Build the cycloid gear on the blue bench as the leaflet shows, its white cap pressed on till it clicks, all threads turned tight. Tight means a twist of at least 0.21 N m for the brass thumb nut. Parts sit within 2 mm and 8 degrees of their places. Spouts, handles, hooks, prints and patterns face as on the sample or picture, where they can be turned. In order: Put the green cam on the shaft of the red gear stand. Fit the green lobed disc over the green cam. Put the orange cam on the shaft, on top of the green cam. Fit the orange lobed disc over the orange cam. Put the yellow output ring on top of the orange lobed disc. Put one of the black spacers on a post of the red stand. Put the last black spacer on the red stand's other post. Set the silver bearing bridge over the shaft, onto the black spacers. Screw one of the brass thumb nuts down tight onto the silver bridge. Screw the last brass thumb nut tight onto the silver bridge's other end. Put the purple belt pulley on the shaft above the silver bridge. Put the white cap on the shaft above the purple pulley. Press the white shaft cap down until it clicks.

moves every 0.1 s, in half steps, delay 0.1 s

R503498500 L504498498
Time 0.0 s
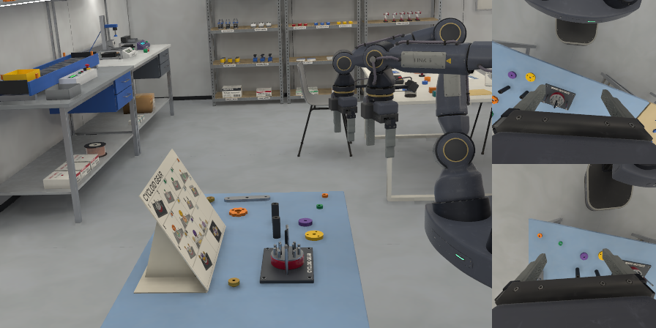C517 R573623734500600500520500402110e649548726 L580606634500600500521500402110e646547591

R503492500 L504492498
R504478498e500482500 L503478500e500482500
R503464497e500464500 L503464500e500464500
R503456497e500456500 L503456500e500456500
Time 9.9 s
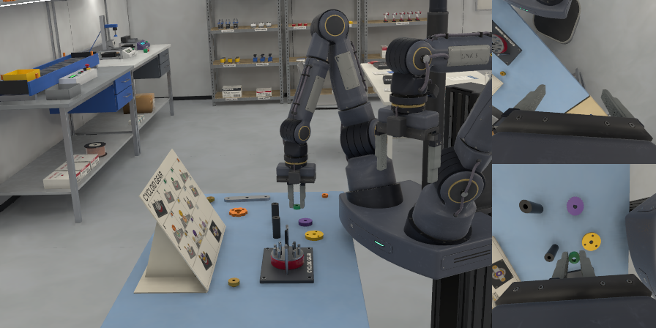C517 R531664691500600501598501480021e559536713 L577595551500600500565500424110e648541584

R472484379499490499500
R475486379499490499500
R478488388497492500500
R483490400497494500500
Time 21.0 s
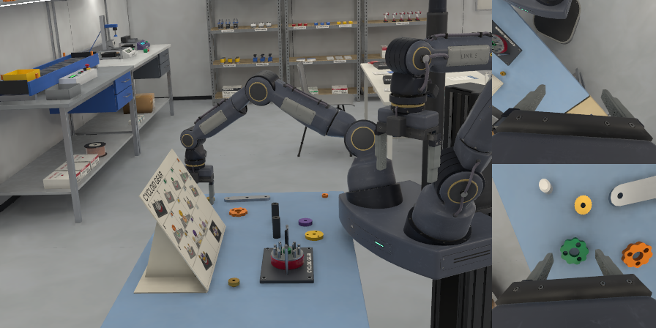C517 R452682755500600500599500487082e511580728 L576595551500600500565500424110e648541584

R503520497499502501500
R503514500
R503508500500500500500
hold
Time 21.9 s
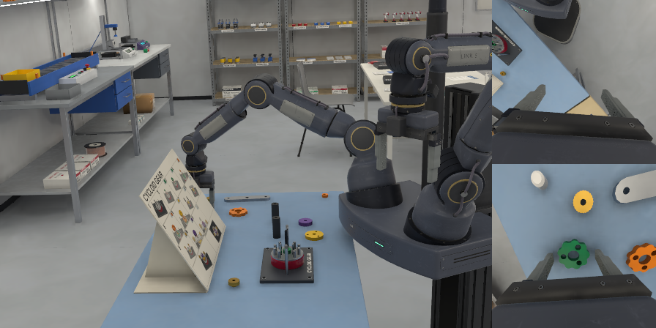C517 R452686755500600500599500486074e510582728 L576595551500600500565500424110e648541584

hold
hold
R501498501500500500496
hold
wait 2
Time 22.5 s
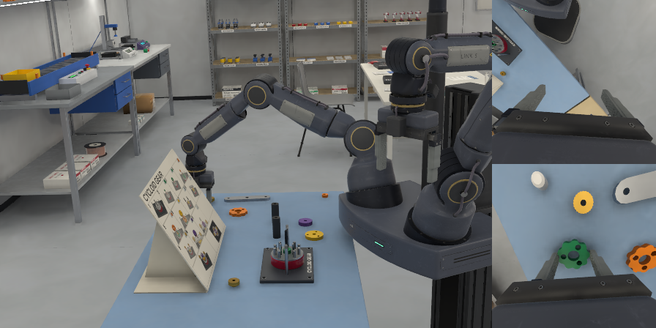C517 R452686755500600500599500486060e510582728 L576595551500600500565500424110e648541584

R501486499
R501474499
R504452498
R506432497
R507406490
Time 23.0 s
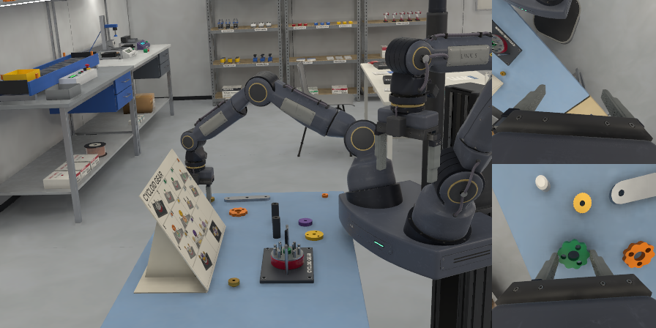C517 R452681755500600500599500486060e512579728 L576595551500600500565500424110e648541584

R512394481500498500500
R521392468500494500500
R531398452500492500500e548428471
R543418436500490500500
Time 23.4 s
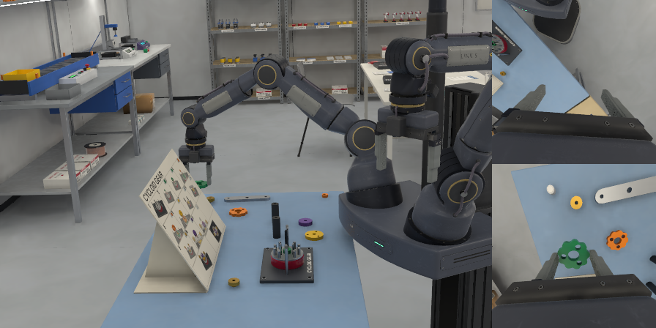C517 R455660751499600500599500488060e520565725 L576595551500600500565500424110e648541584

R552440420500488500500
R558466407499486499500
R562486403500486497500
R565496400501486499500
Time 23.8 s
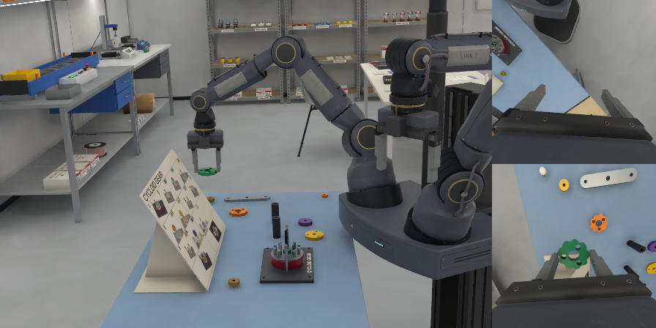C517 R465647734499600500600501497060e532551719 L577595551500600500565500424110e648541584

R564498401500484500500
R562498403499484499500
R562498400499484499500
R564498398500486500500
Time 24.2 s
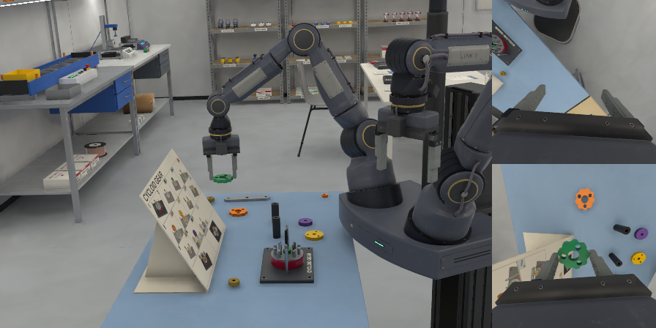C517 R478647713500600500600500508060e543544716 L577595551500600500565500424110e648541584

R564498401500486500500
R561498404499486499500e523486481
R562498403499484499500
R564500401500484500500
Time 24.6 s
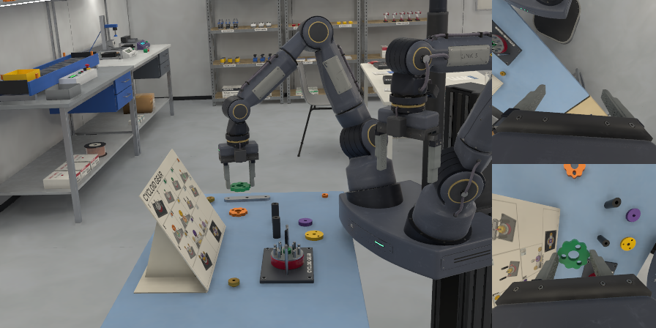C517 R490646694500600500598500518060e550540713 L577595551500600500565500424110e648541584

R561500404500486500500
R562498403499486499500
R564500401499484499500
R562506403499484501500
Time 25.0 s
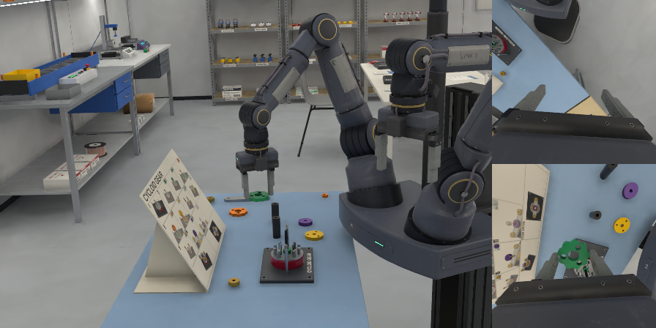C517 R505647669500600500595500530060e552538707 L577595551500600500565500424110e648541584

R560514408499486501500
R552526420499488499500
R541538437499490499500
R524540465e489510449
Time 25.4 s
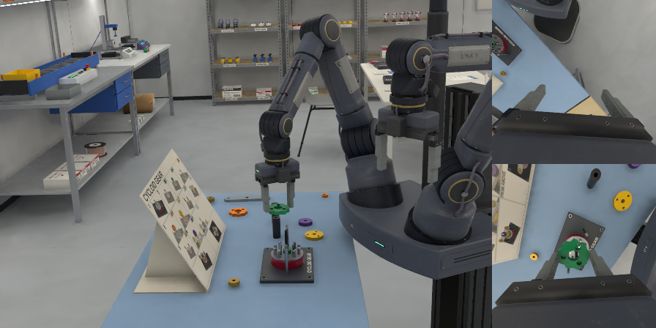C517 R517650649500600500592500540060e551539696 L577595551500600500565500424110e648541584

R512534487e491510465
R506522497
R501512501
hold
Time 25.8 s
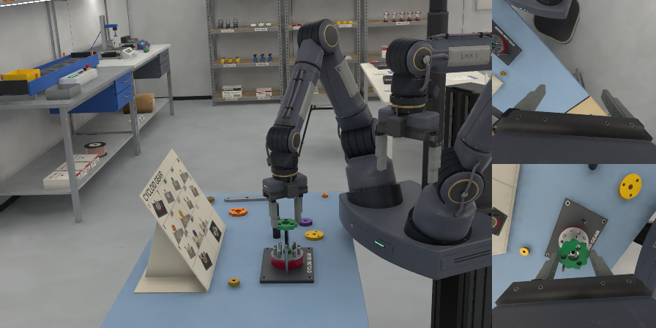C517 R521657644500600500591500542060e549541688 L577595551500600500565500424110e648541584

hold
hold
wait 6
R502500504
hold
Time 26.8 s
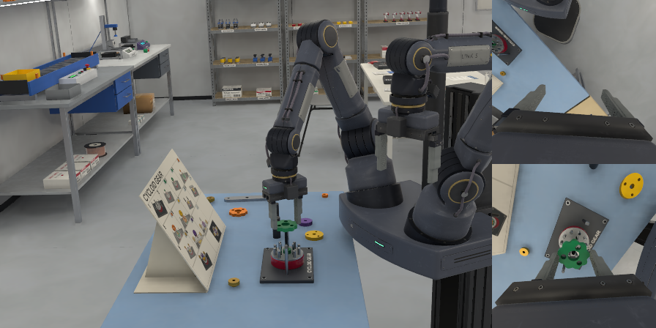C517 R520658644500600500591500542060e548541688 L577595551500600500565500424110e648541584

hold
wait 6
R503506503500498500500
R504516501
R503528500
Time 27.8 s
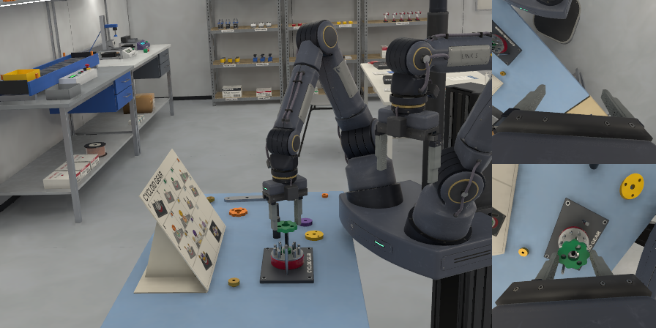C517 R521660644500600500590500543060e548541688 L577595551500600500565500424110e648541584

R503536500
R501534501
R501528501
R503522503
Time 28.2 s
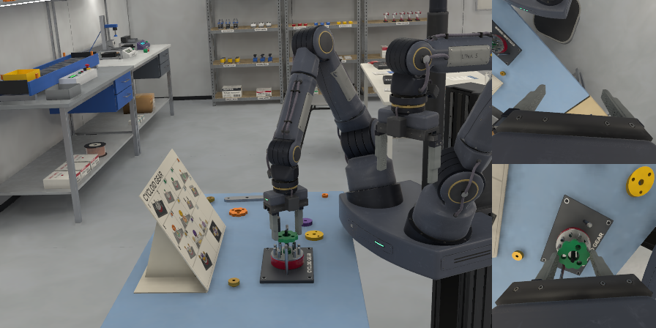C517 R521667644500600500590500543060e545544683 L577595551500600500565500424110e648541584

R501516501
R500514503
R500514503
R503512503
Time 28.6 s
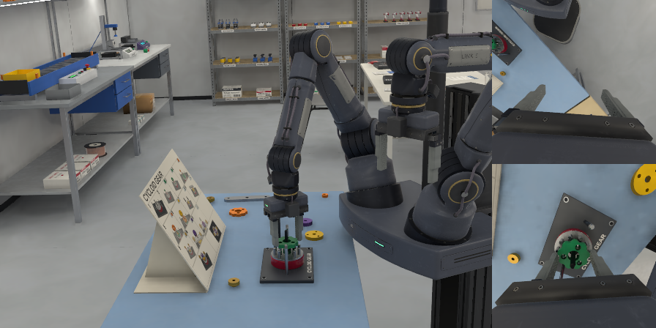C517 R521670644500600500590500543060e543546680 L577595551500600500565500424110e648541584

R501508501500500500510
R501504501500500500507
hold
hold
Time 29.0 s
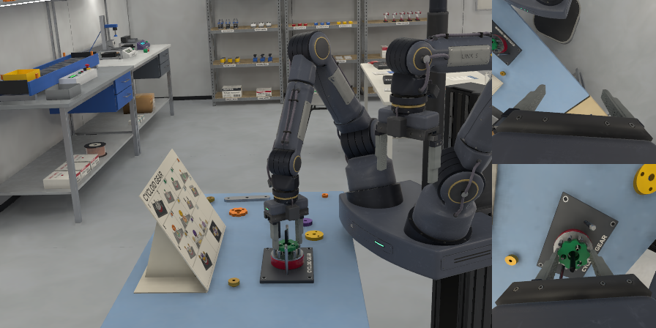C517 R521673644500600500590500543060e542547678 L577595551500600500565500424110e648541584

hold
hold
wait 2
R500488503
R500472503
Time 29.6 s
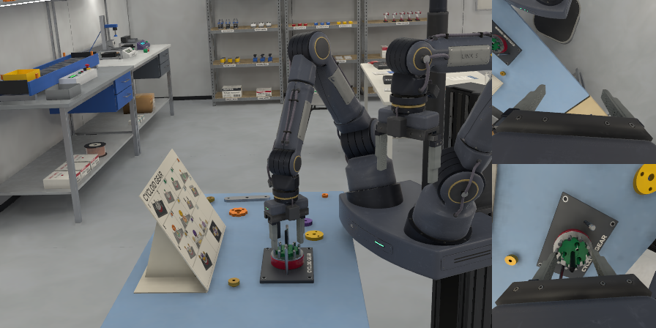C517 R521673644500600500590500543067e542547678 L577595551500600500565500424110e648541584

R501450501
R503430503
R505422513500504500500
R507424528500508500500
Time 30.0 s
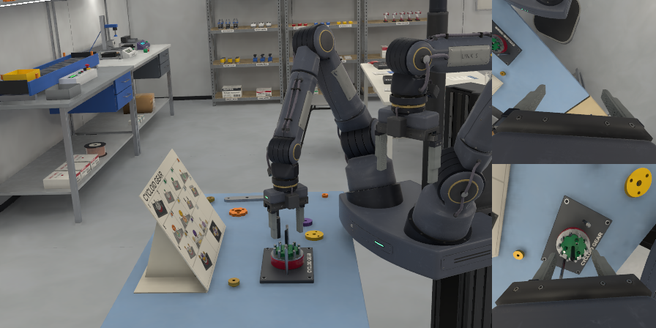C517 R521662644500600500590500543067e546542686 L577595551500600500565500424110e648541584

R512440555500516500500
R519464580500524500474
R523488600500532500500
R526506611500534500500
